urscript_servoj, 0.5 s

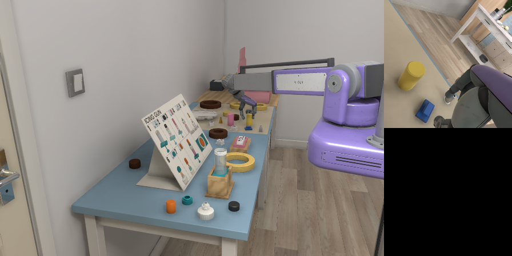R joints 37 81 295 -35 -94 110, 581 -533 77, 0 0 -100, -82 -57 0, 18, tips 15 22 122, 15 73 123, 7 36 87, -8 32 78, -18 32 71. Torso joints 704. Base. Camera -1 1124 597, 47 -83 -32, -87 -49 -2
servoj([0.6410, 1.4083, 0.295, -0.6056, -1.6339, 1.9280])
rq_move(206)
set_thumb([0.015, 0.022, 0.122])
set_index([0.015, 0.073, 0.123])
set_middle([0.007, 0.036, 0.087])
set_ring([-0.008, 0.032, 0.078])
set_little([-0.018, 0.032, 0.071])
set_torso([0.704])
set_base([0.000, 0.000, 0.0000])

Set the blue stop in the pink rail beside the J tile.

servoj([0.6443, 1.4068, 0.299, -0.6025, -1.6415, 1.9396])
set_index([0.015, 0.074, 0.123])
set_ring([-0.009, 0.031, 0.077])
set_little([-0.018, 0.033, 0.071])
set_base([0.000, 0.000, -0.0001])
